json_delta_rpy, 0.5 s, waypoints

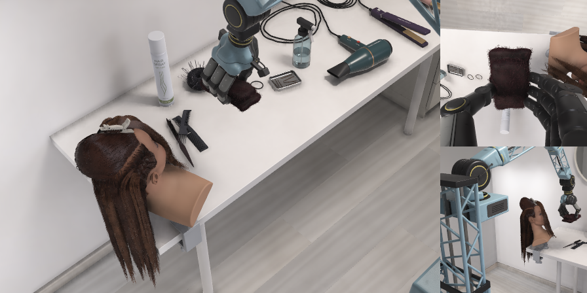R 919 -94 1091, 26 0 -97, 0 100 0, 61, tips 0 -46 176, 30 35 178, 0 38 178, -30 34 177. Camera 25 647 2094, 54 -42 -73, -66 -75 -6

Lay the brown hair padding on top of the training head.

{"arm": {"position": {"x": 7.2, "y": 84.8, "z": 92.7}, "rotation": {"roll": 0.0, "pitch": 0.3, "yaw": 0.1}, "grip": 0.30, "thumb": {"thumb_x": 0.0, "thumb_y": 2.1, "thumb_z": -0.3}, "index": {"index_x": 0.0, "index_y": -0.9, "index_z": -0.6}, "middle": {"middle_x": 0.0, "middle_y": -2.2, "middle_z": 0.3}, "ring": {"ring_x": 0.0, "ring_y": -0.4, "ring_z": -0.1}}}
